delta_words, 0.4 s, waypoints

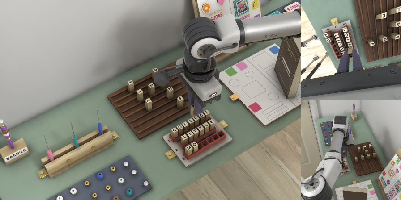R 84 927 695, 0 100 0, -49 0 87, 11. Camera 1769, -2 79 61, 100 2 0

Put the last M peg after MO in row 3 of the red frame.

R right 12 down 10 near 60 ccw 3 close 4
